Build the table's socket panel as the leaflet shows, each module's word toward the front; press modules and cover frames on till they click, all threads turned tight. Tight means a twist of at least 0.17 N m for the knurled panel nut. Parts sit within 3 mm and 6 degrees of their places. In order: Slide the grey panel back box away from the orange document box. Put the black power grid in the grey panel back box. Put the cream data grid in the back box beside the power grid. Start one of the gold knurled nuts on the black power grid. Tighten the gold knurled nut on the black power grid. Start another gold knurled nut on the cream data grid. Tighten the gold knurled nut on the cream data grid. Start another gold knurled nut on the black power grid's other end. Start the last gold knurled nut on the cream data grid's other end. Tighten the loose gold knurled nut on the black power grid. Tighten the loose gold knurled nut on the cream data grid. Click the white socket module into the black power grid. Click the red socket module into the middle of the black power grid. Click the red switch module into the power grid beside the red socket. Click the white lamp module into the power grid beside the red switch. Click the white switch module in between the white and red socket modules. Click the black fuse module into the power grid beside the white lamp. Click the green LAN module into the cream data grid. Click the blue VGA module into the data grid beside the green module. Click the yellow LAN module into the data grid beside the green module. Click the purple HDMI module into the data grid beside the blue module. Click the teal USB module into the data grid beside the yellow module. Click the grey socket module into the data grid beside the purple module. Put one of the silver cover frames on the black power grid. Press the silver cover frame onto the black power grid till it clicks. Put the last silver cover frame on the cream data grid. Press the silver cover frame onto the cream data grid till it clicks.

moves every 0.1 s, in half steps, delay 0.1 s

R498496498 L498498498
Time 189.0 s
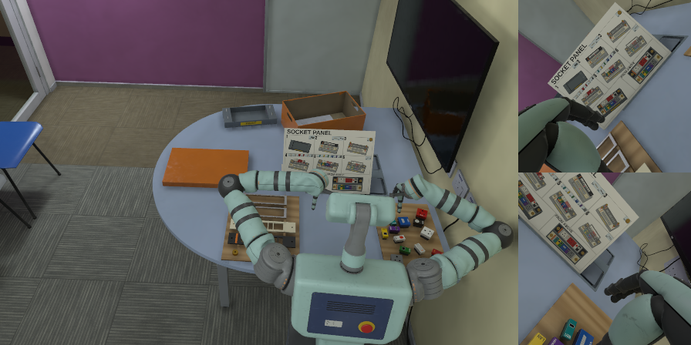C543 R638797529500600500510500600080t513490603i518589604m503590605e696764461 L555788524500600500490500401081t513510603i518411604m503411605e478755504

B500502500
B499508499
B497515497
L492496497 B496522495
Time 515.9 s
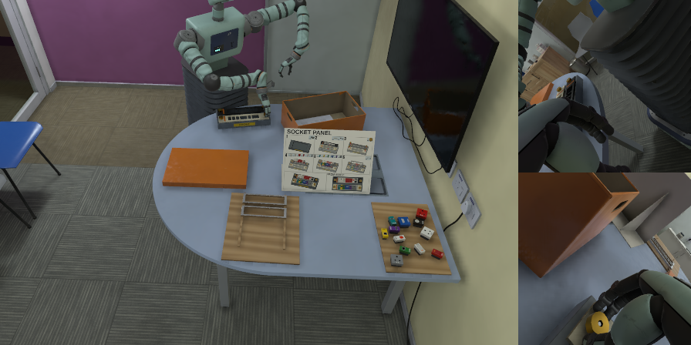C543 R515842739500600500541500409029t512518605i520560605m504560606e436786726 L545824818499600500589501545037t513486604i520436606m505436605e563744889

R496496500500400500500m501503500
R496496500502400500500
R496496500502402500500m500499500
R496498500502404500500
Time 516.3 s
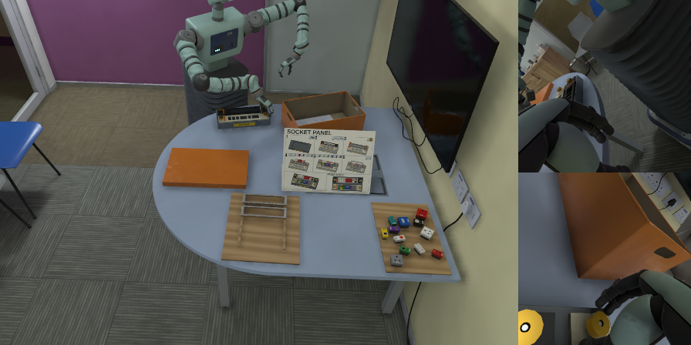C543 R514842739499600499589500453037t513514604i520564605m506565605e427781720 L544824818499600500589500545037t513486604i520436606m505436605e563744889

R498498500504406500500
R498496498502410500500
R498494496502414498500
R500494498502412498500
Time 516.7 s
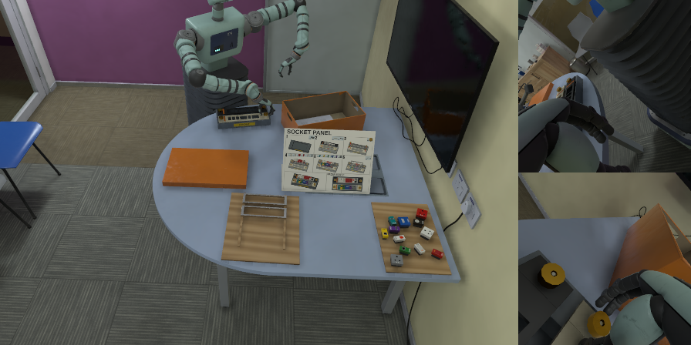C543 R514842739499600498595502531037t513514604i520564605m505564605e426773717 L545824818499600500589500545037t513486604i520436606m505436605e563744889

R500494502502406500500t500501500i500499500
R498496502502400500500t500505500i500495500m500495500
R498496502502400500500
R498496502502414500500t500505500i500495500m500495500
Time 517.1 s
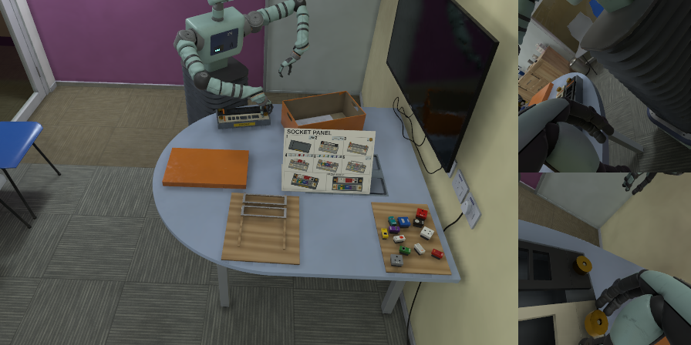C543 R514842739500600499559501581035t513516605i520563605m505563605e432779721 L544824818500600500589500545037t513486604i520436606m505436605e563744889

R496496502500434500500t500504500i500494500m500495500
R496496502500460502500t500504500i500494500m500495500
R496498502498488502500t500504500i500494500m500495500
R496496502498502502500t499500500i500494500m500495500
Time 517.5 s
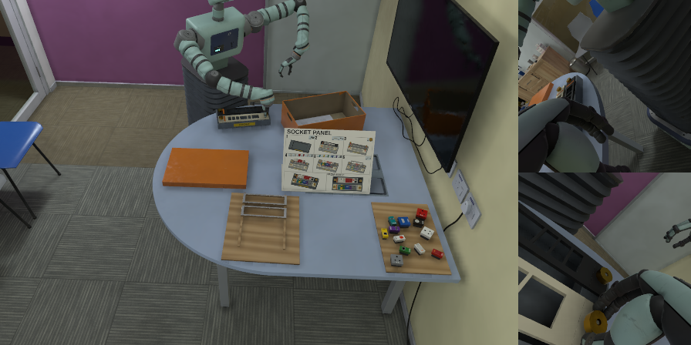C543 R514842739501600501513499599023t513521605i520555606m505556605e445781729 L545824818499600500589500545037t513486604i520436606m505436605e563744889

R496496502500506500500i500498500m500495500
R498498500500516500500t500502500i499498500m500499500
R498498500500532500500t501511497i499495498m500498498e476496479
R496498500500552500500t502518495i498491497m500495497
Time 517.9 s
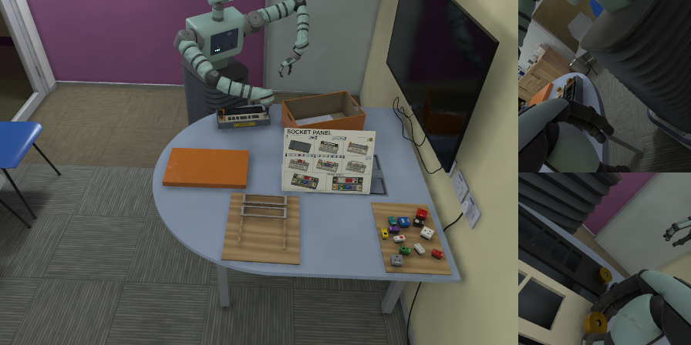C543 R514842739500600500518500598020t512520605i520553606m505553606e443781728 L544824818499600500589500545037t513486604i520436606m505436605e563744889

R496496500500572500500t503521493i498490496m499492496
R496496500500586500500i498490496
R496496500500590498500t504519494i498489496m499492497
R498496502500586498500e466454474
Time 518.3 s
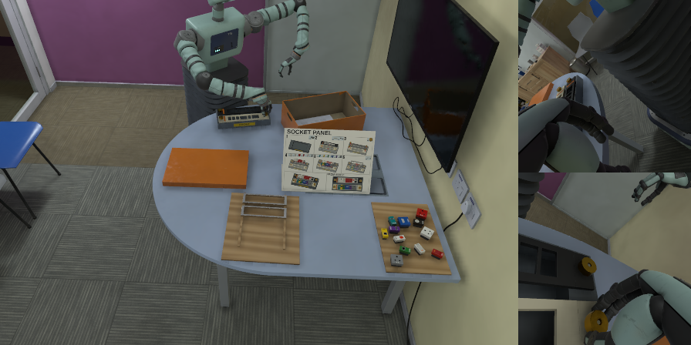C543 R514842739499600499564501577016t511524604i520553605m505552604e431779721 L544824818499600500589500545037t513486604i520436606m505436605e563744889

R498496502500582498500
R496496504500580498500e493464491
R496496504502580500500e488512499
R498496504502584498500
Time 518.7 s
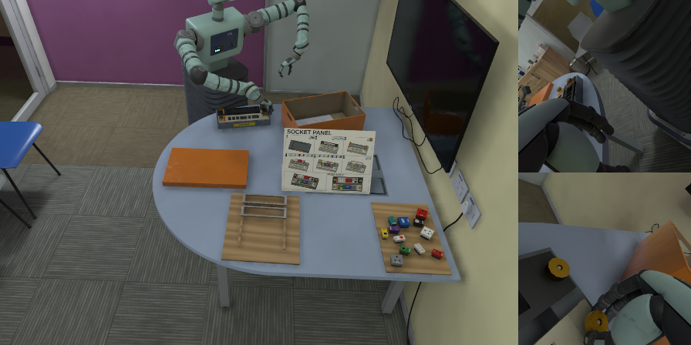C543 R514842739499600499597501524016t511523604i520553605m504552605e426769716 L545824818499600500589501545037t513486604i520436606m505436605e563744889

R498496502498588498500
R498496502498590498500
R500496502498590498500
R500496502498590498500e549528529
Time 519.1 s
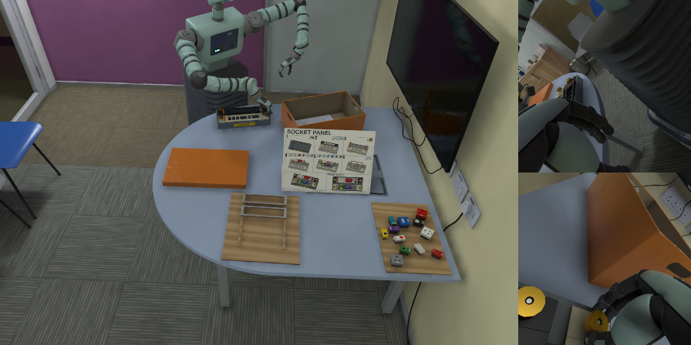C543 R514842739500600501588501453016t511524604i520553605m504552605e429780720 L544824818499600500589500545037t513486604i520436606m505436605e563744889

R500496502498590500500
R500496502498590500500
R500496502498588500500e564516545
R500496502498582500500
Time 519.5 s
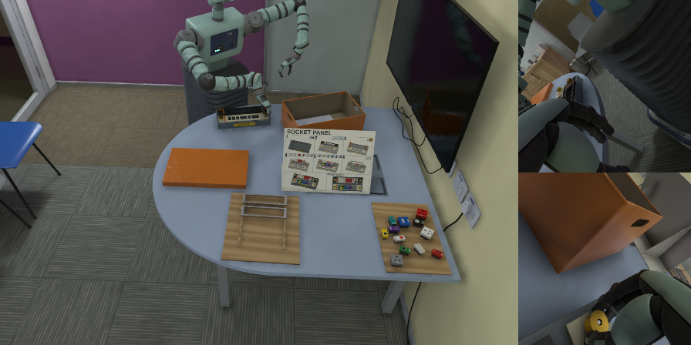C543 R514842739500600501547500412016t511523604i520553605m504552605e437783725 L544824818500600500589500545037t513486604i520436606m505436605e563744889

R500496502498564502500
R500494502498544502500t506518494i499488496
R500494502498522500500
hold
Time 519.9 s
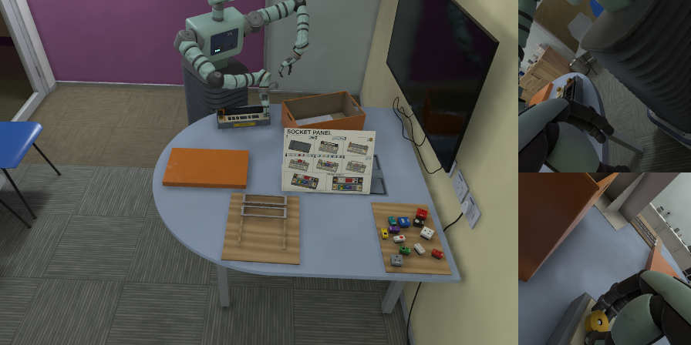C543 R514842739500600500498500400016t511523604i520552605m504552605e447784733 L544824818499600500589500545037t513486604i520436606m505436605e563744889

R500496502500500500500
hold
hold
R500496500500498500500t503511497i498493498m500495498
R500496500500496500500t501502500i500499500m500499500
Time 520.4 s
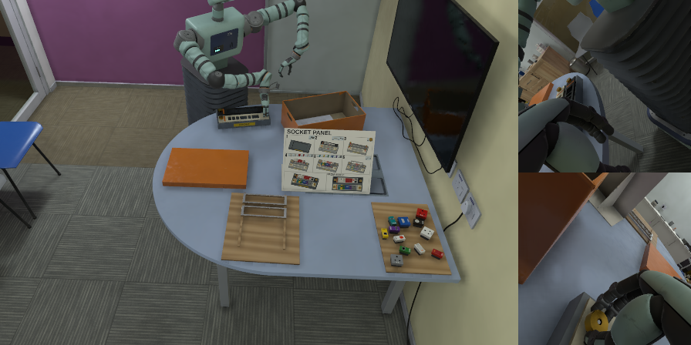C543 R514842739500600500497500400016t511524604i521552605m504552605e447784733 L544824818499600500589500545037t513486604i520436606m505436605e563744889

R500496502500494500500t500499500i500501500m500501500
R500496502500490500500t500499500i500502500m500502500
R500496502500474500500t500499500i500502500m500502500
R498496500500456500500t500498500i500502500m500502500
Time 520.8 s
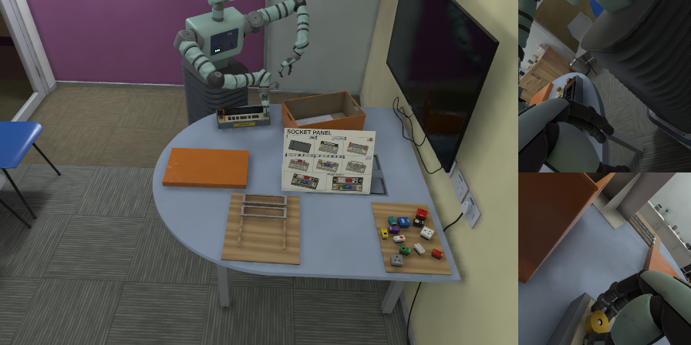C543 R514842739500600500505500400020t511521604i521555606m504555605e445785731 L545824818499600500589500545037t513486604i520436606m505436605e563744889

R498496500500432500500t501493500i500508500m500508500
R496496500500412500500t501493500i500509500m501510500e442488458
R496498502500402500500t501495500i499507500m501507500
R498496502500400500500t501498500
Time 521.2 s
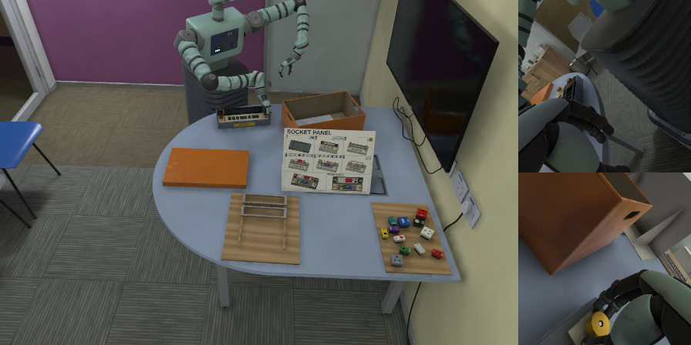C543 R514842739500600500557500418034t512516604i521562606m505563605e434783723 L544824818499600500589500545037t513486604i520436606m505436605e563744889

R498496500500400498500e447468466
R498496500502400498500
R496498500502402500500
R496496500502406500500
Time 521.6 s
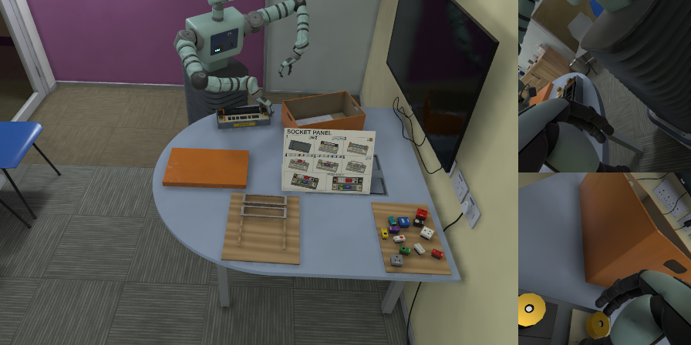C543 R514842739499600499596500471037t513515604i520564606m505564605e426777718 L544824818499600500589500545037t513486604i520436606m505436605e563744889

R496496498502412500500
R500494496502418500500e508512505
R500494496502414500500
R498496500502406498500
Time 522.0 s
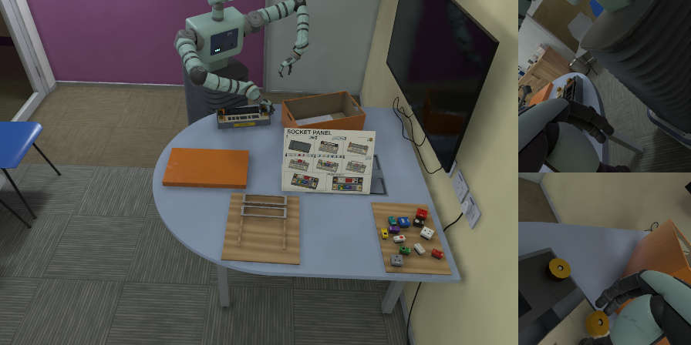C543 R514842739499600498593502537037t513515604i520564606m505564605e426772717 L545824818499600500589500545037t513486604i520436606m505436605e563744889

R498496502502402498500t500505500i500493499m500495500
R498498502502402500500
R498496502500412500500t500505500i500494500m500495500
R498496504500432500500t500504500i500496500m500495500
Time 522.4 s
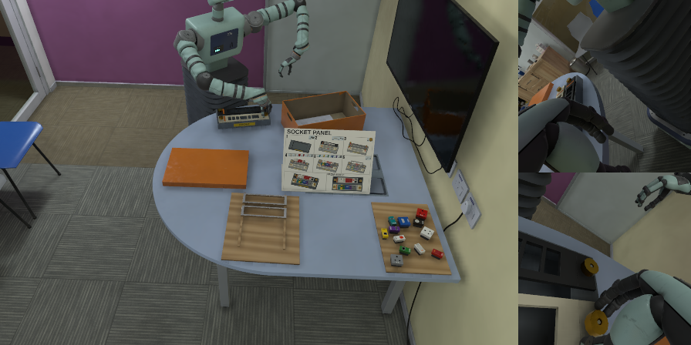C543 R514842739500600500545500589030t513518604i520559605m505561605e436781724 L544824818500600500589500545037t513486604i520436606m505436605e563744889

R496496502498458502500t500504500i500496500m500495500
Rt500501500i500495500m500495500
R496498500498500502500t500498500i500495500m500495500
R498498502498504500500i500495500m500495500
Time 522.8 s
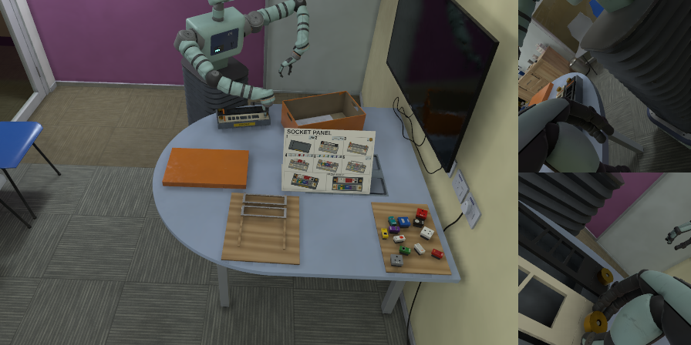C543 R514842739500600500513500599021t513521604i520554605m505555605e444781729 L545824818499600500589500545037t513486604i520436606m505436605e563744889

R498498500498514500500t500503499i500498499m500499499
R496496500500530500500t500509498i499497498m500497498
R496498498500550500500t501515497i499494498m500495497e457496469
R498498498500572500500t502518495i498492497m499491496
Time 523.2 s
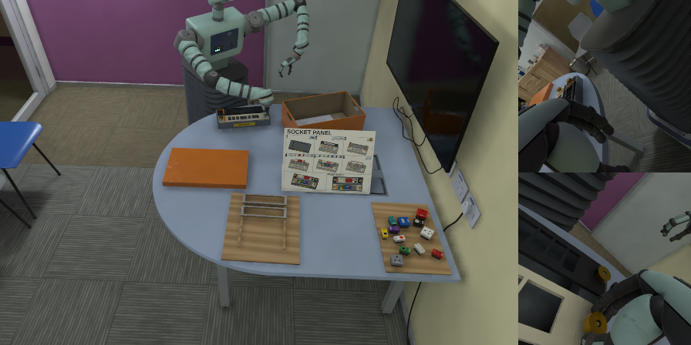C543 R514842739500600500529500596018t512521604i520552605m506553605e438781725 L545824818499600500589501545037t513486604i520436606m505436605e563744889

R498496500500584498500i498491497
R498496500500588498500
R498496500500588498500t501516495
R498496500500584498500
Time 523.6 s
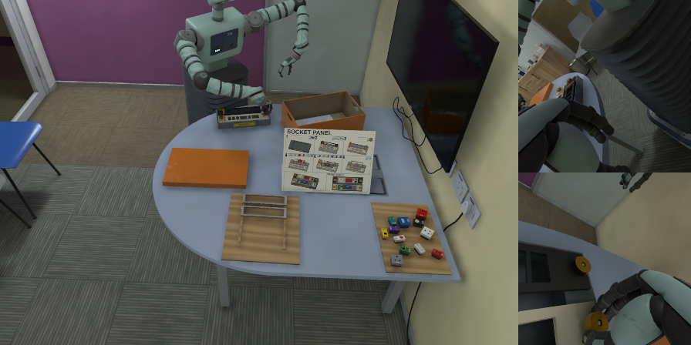C543 R514842739499600499580501560016t513523604i520552605m505553605e427775718 L544824818499600500589500545037t513486604i520436606m505436605e563744889

R496498502502582498500
R496498502502582498500e490504497
R498496502500582500500
R498496500500586498500
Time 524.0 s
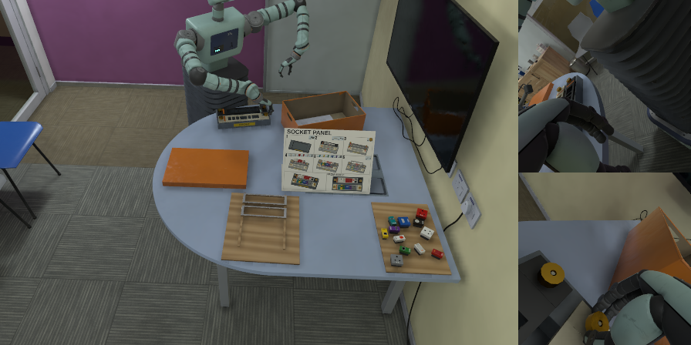C543 R514842739499600500600501510016t512523604i520552605m505553605e425772716 L545824818499600500589501545037t513486604i520436606m505436605e563744889

R498496500498590498500
R498496500498590498500
R498498500498588500500
R498496500498588500500
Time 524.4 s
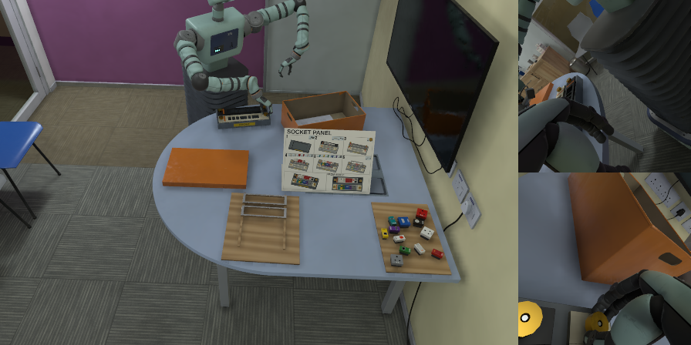C543 R514842739500600501580500440016t512523604i520552605m505553605e431782721 L544824818499600500589500545037t513486604i520436606m505436605e563744889

R498496500498590500500e558522540
R498498502500590502500
R496496502500582502500
R496496502498564502500
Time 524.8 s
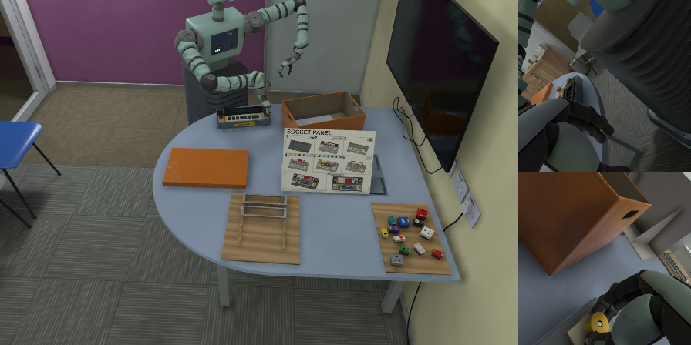C543 R514842739501600501532500405016t510523604i520551605m505553605e440786728 L545824818500600500589500545037t513486604i520436606m505436605e563744889

R496496502498546502500t506516495
R496496502500524502500
hold
Rt508516496m500490496
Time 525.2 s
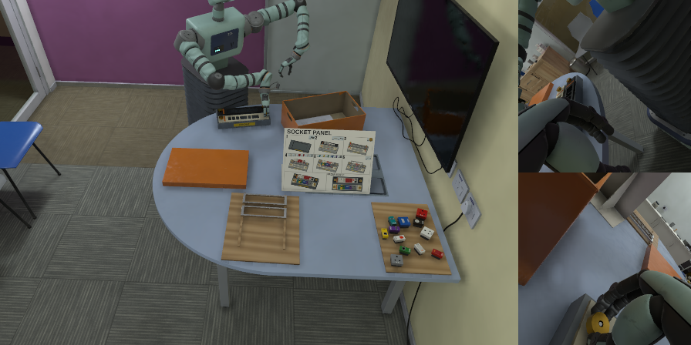C543 R515842739500600500498500400016t508524603i520551605m505553605e447786733 L545824818499600500589500545037t513486604i520436606m505436605e563744889

hold
Rt506510498i499495499m500493498
Rt501502500i500499500m500498500
Rt500499500i500501500m500501500
Rt500499499m500501499
Rt500498499i499502499m500502499
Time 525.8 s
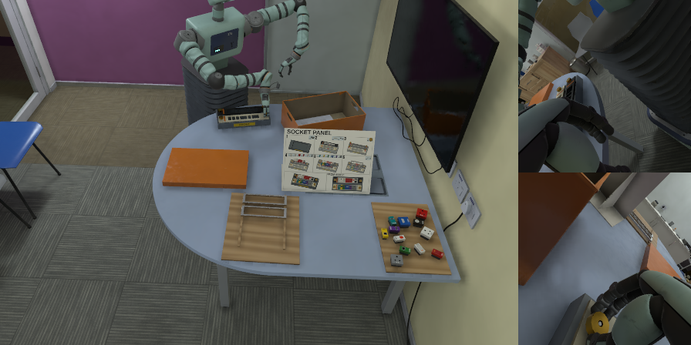C543 R514842739500600500497500400019t508522604i521552605m505555606e447786733 L545824818499600500589500545037t513486604i520436606m505436605e563744889

Rt500498500i499502500m500502500
Rt501494500i500508500m500506500
Rt503495501i500509500
hold
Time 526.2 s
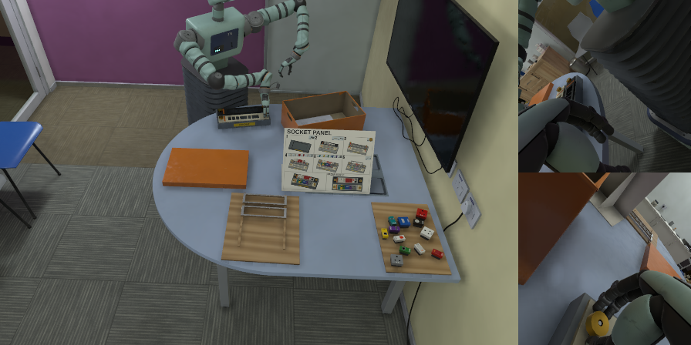C543 R514842739500600500497500400027t509519603i521558605m505559605e447786733 L544824818499600500589500545037t513486604i520436606m505436605e563744889

Rt503499501i499503500m501502500
R498496502500494498500i499500500
R498496502500474498500
R498496502500450500500
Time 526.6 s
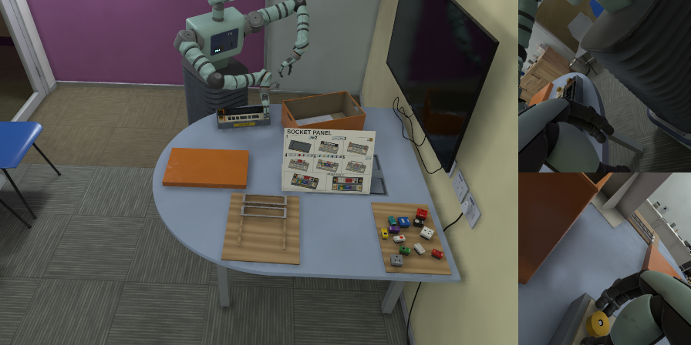C543 R514842739500600500506500400033t512517605i520562605m506562605e445787732 L545824818499600500589501545037t513486604i520436606m505436605e563744889

R498498502500424500500e456490463
R498498502500412500500
R498496500500424500500
R498496500500446498500t500504500i500497500m500496500
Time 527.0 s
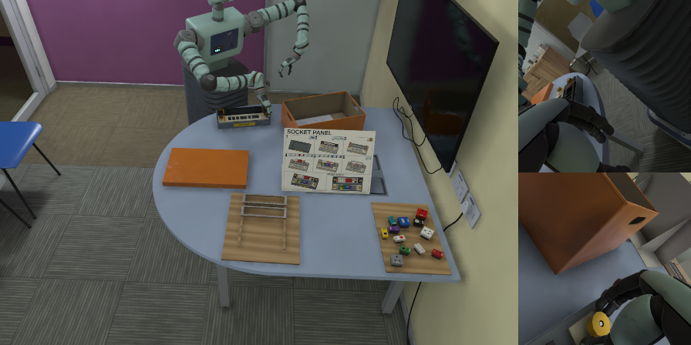C543 R515842739500600500554500416033t512517605i520562605m506562605e437785726 L544824818499600500589500545037t513486604i520436606m505436605e563744889

R498496502500472498500t500506500i500496500m500495500
Rm500495500
Rt500505500i500497500m500495500
Rt501500500i500496500m500495500
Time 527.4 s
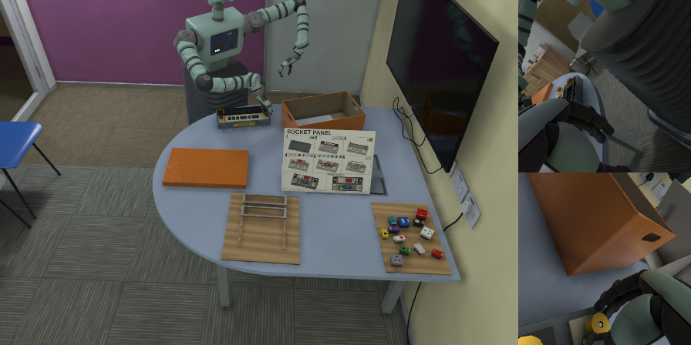C543 R515842739500600499569499428024t512521605i520559605m506557605e432784723 L545824818499600500589500545037t513486604i520436606m505436605e563744889

Rm500497500
Ri500496501m500500499
Ri500496501
Ri500495500m500501500
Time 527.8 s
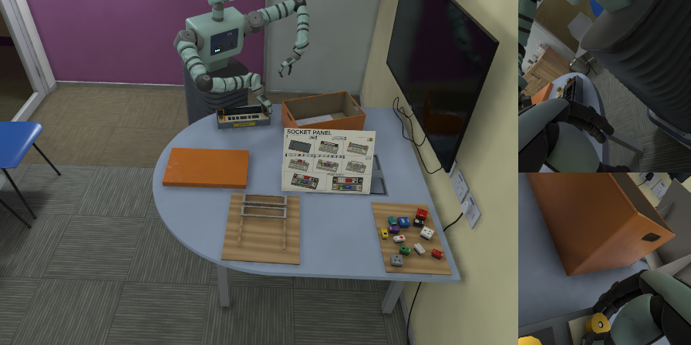C543 R515842739500600500569500427022t513521605i520555606m506556605e432784723 L544824818499600500589500545037t513486604i520436606m505436605e563744889

Ri500493499
Rt500509498i500495498m499496499
Rt501518495i499491497m499492497
R496498500500504500500t501519495m499492497
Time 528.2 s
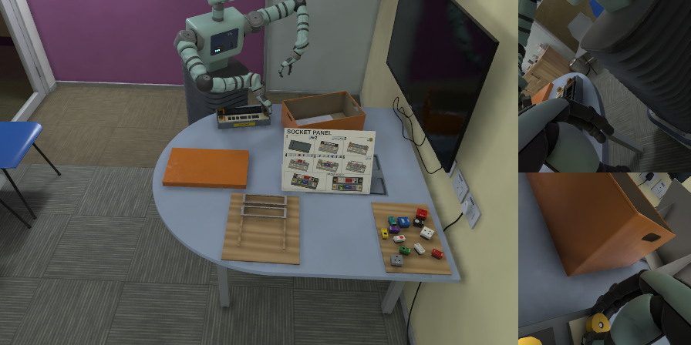C543 R515842739500600500569500427018t513522604i520551605m505556605e432784723 L545824818499600500589500545037t513486604i520436606m505436605e563744889

R496496500500514500500t502520494i498491497m500491497
R496496498500524500500t502522492i497489496m500489496
R496498498500538500500t502524490i497487495m500488495
R496498498500548500500t502526489i497486494m499486494e534506522
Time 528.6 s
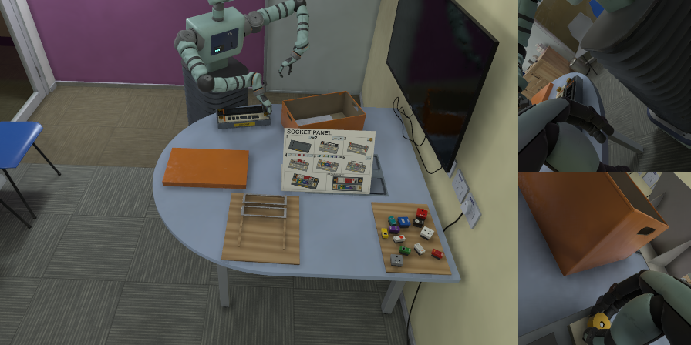C543 R515842740500600500558500419014t514526604i520550605m505555605e434785724 L545824818499600500589500545037t513486604i520436606m505436605e563744889

R494496497500552500500t502528487i497485493m499484492
R492496497500552500500t502530484i497485492m499482491
R492496497500552500500t503531484i497485493
R490496497498550500500t504532483i497484493m500479490
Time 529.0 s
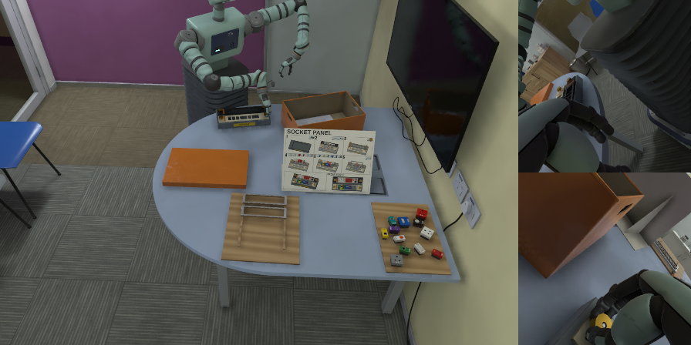C543 R516842740500600501524500403011t512527603i519547604m504556605e441787729 L545824818499600500589501545037t513486604i520436606m505436605e563744889

R490496497498540500500
R490496499500528500500
R490496499500516500500i497490495m504477489
hold
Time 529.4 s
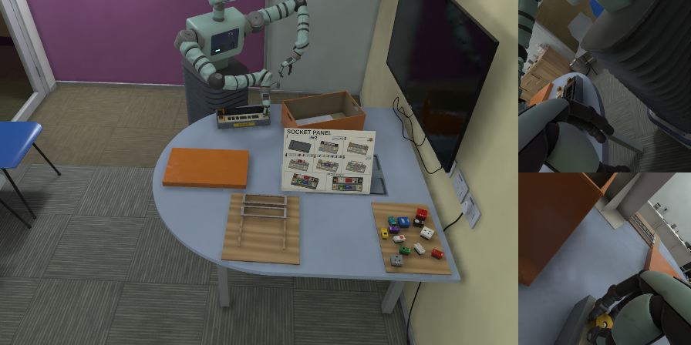C543 R515842739501600500498500400009t511528603i520543603m501557605e447787734 L545824818499600500589501545037t513486604i520436606m505436605e563744889

hold
hold
Rt505522491i498493497m497484493
Rt501505499i500498500m498496499
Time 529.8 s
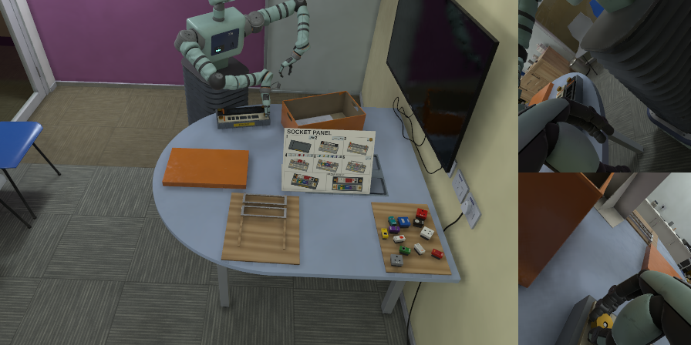C543 R516842739501600500497500400010t510528603i519543603m508557606e447787734 L545824818499600500589501545037t513486604i520436606m505436605e563744889

Rt500499500i500501500m500501500
Rt500499500i500501500m501501500
Rt500499499i500502499m501501499
Rt500498500i500502500m500502500
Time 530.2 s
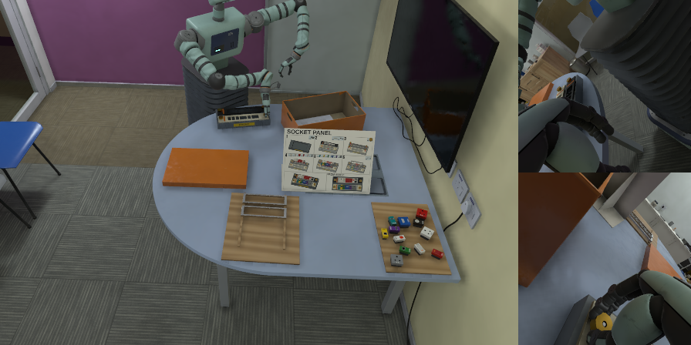C543 R515842740501600500497500400014t510526604i520546604m507559606e447787734 L545824818499600500589501545037t513486604i520436606m505436605e563744889

Rt501493500i500510500m500506499
Rt502491501i501517501m499508499
Rt502493501i500520501m499504499
R494496499500500500500t502496501i498514501m499499500
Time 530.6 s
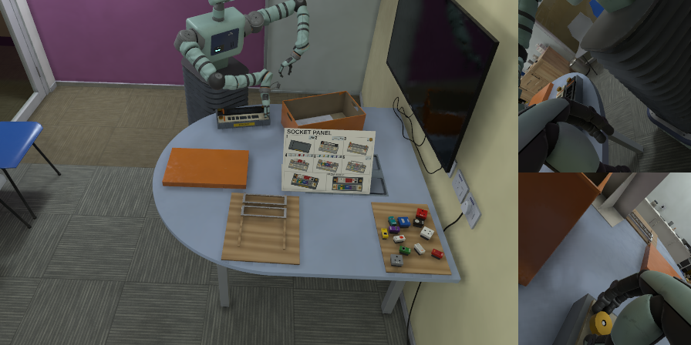C543 R515842739500600500497500400030t511519604i521557604m507566605e447787734 L545824818499600500589500545037t513486604i520436606m505436605e563744889

R498496500500494500500i498503500m499496500
R498498500500476500500i499497500
R496498500500456500500
R496496500500432500500
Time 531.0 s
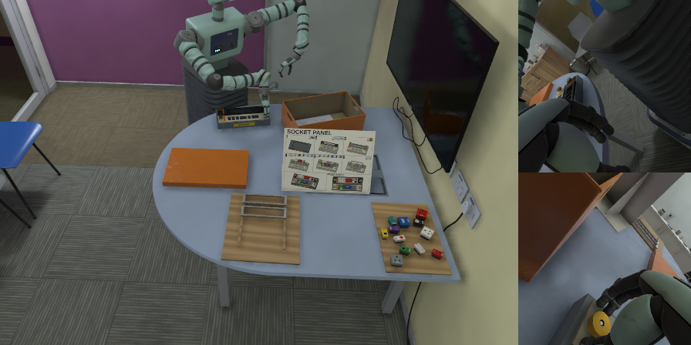C543 R514842739500600500510500400034t512516605i520564605m505563605e445787733 L545824818499600500589501545037t513486604i520436606m505436605e563744889

R496496500500422500500i500499501e450486461
R496496500500432500500
R498496502500452500500t500504500i500497500m500496500
R498498502500476498500t500505500i500495500m500495500
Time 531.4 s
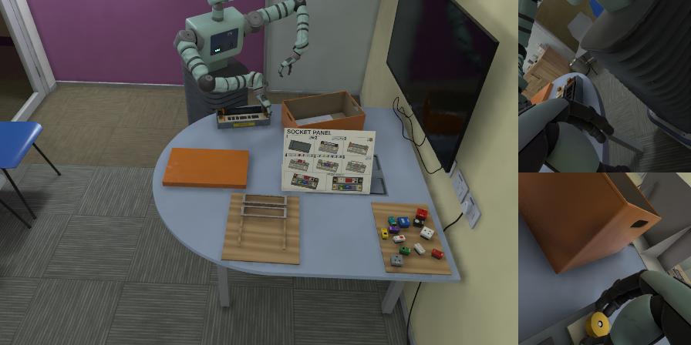C543 R514842739500600499557499418033t512516605i520562606m505563605e435785725 L544824818500600500589500545037t513486604i520436606m505436605e563744889

Rt500505500i500495500
R498496500502500500500t500505500i500495500m500495500
R498496500t500505500i500495500m500495500
Rt500505500i500495500m500495500
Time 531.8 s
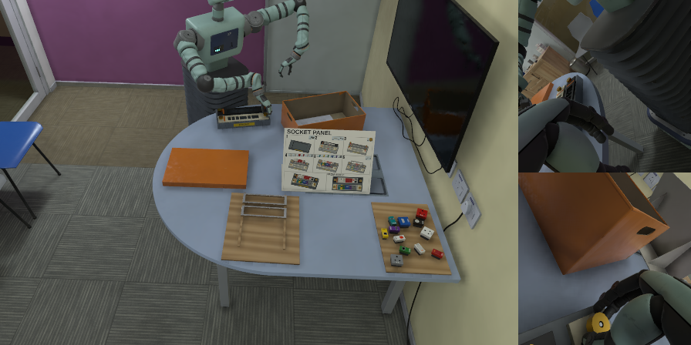C543 R514842739500600500562500422022t513522605i520556605m505556605e433785724 L545824818499600500589500545037t513486604i520436606m505436605e563744889

Rt500499500i500495500m500501500
Ri500494500m500501500
Rt500506498i500498499m500497499
Rt502522493i499493497m500490496
Rt503529489i498488494m499486494
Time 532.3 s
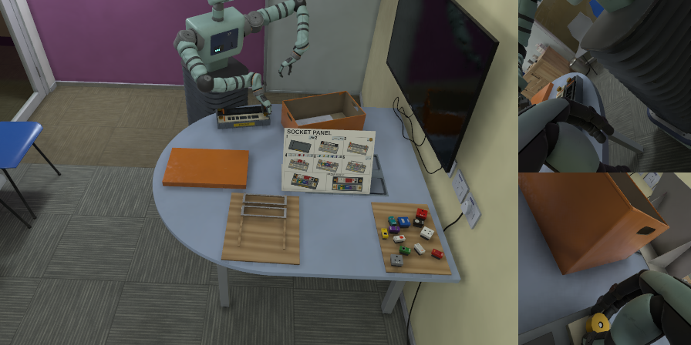C543 R514842739500600500562500422019t512522605i520551606m505556605e433785724 L545824818499600500589500545037t513486604i520436606m505436605e563744889

Rt503526491i498489496m499488495
R498496500500504500500t504528488i498488495m499486494
R496496500500512500500t504531486i497486495m499484493
R496496498500522500500t505535483i497485494m499482492
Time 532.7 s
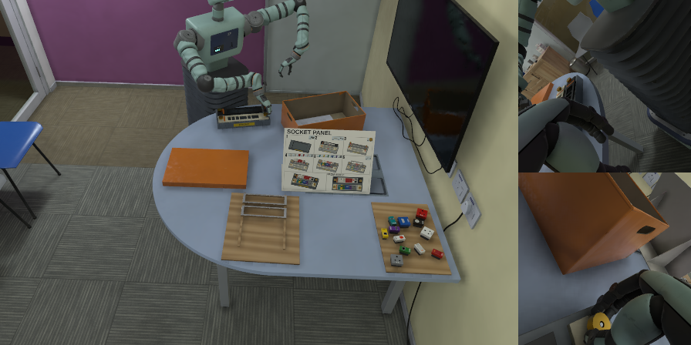C543 R514842739500600500560500420015t512525604i520550605m505555605e434785724 L544824818499600500589500545037t513486604i520436606m505436605e563744889

R498496498500534500500t506536481i497483492m499481490
R496496498498544500500i497483492m501481491
R496496498498546500500
R498496498500546500500
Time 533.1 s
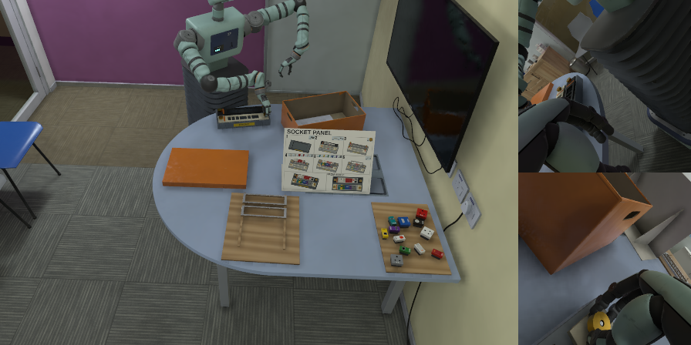C543 R514842739500600500537500407014t509525604i521549605m505554605e438787727 L545824818499600500589500545037t513486604i520436606m505436605e563744889

R496496500500548500500e534500524
R492496497498544500500t514536481i497486493m494479489
R490496497498536500500t518535482i498487494
R488496499500526500500t511534482m496480491
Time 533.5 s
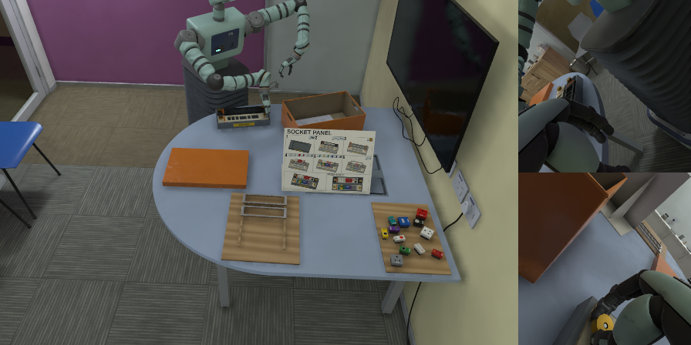C543 R516842739500600499506499400011t510528604i518546603m504557606e445788732 L545824818499600500589501545037t513486604i520436606m505436605e563744889

Rt504533482i499487494m503479490
Rt498521487
Ri497485493m498482491
Rt496520488
